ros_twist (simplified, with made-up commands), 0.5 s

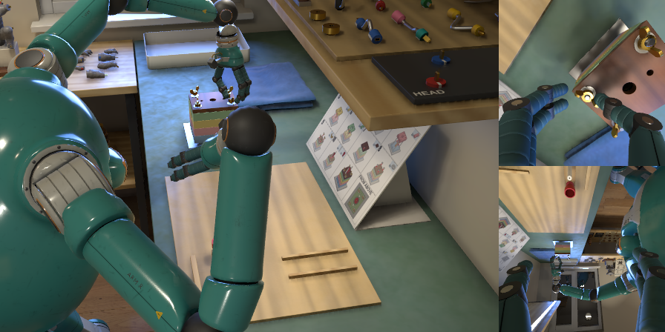R 302 -243 332, 8 76 -64, -100 10 -1, 126, tips 0 -75 146, 12 74 147, -12 74 147. L 592 370 148, 4 -9 -99, -46 88 -10, 34, tips 0 25 144, 12 -26 147, -12 -26 147. Base. Camera -23 -1096 877, 35 78 -52, 91 -42 0

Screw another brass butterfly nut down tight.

right_twist: {linear: {x: 0.000, y: 0.000, z: 0.000}, angular: {x: 0.00, y: 0.00, z: 0.00}}
right_gripper: {position: 0.126}
right_thumb: {thumb_x: 0.000, thumb_y: 0.000, thumb_z: 0.000}
right_index: {index_x: 0.000, index_y: 0.000, index_z: 0.000}
right_middle: {middle_x: 0.000, middle_y: 0.000, middle_z: 0.000}
left_twist: {linear: {x: 0.027, y: -0.069, z: -0.002}, angular: {x: 0.00, y: 0.00, z: 0.00}}
left_gripper: {position: 0.037}
left_thumb: {thumb_x: 0.000, thumb_y: 0.003, thumb_z: 0.001}
left_index: {index_x: 0.000, index_y: 0.000, index_z: 0.000}
left_middle: {middle_x: 0.000, middle_y: 0.000, middle_z: 0.000}
cmd_vel: {linear: {x: 0.000, y: 0.000}, angular: {z: 0.000}}
